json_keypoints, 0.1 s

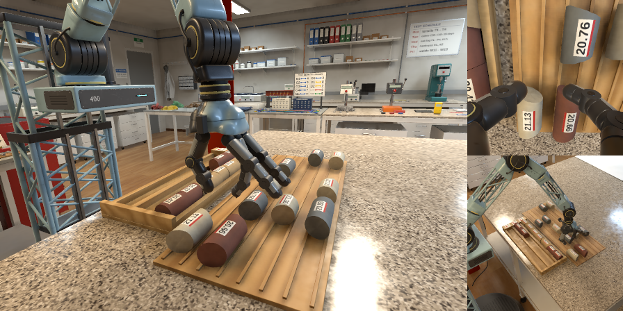R 692 -189 96, 4 -1 -100, 100 -1 4, 44, tips 0 -34 175, 30 125 157, 0 32 178, -30 124 157. Base. Camera 931 -635 301, -41 87 -27, 91 42 -3
{"arm": {"points": [687.9, -188.3, 216.4, 660.4, -189.0, 95.3, 724.0, -189.6, 97.6], "thumb": [0.0, -34.5, 175.4], "index": [30.3, 124.6, 157.1], "middle": [0.0, 32.5, 178.3], "ring": [-30.3, 124.3, 157.3]}, "base": [0.0, 0.0, 0.000]}

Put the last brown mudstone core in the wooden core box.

{"arm": {"points": [715.2, -237.6, 213.2, 688.4, -238.7, 92.0, 752.1, -239.4, 94.7], "thumb": [0.0, -34.0, 175.4], "index": [30.3, 124.5, 157.3], "middle": [0.0, 32.4, 178.4], "ring": [-30.3, 124.2, 157.5]}}
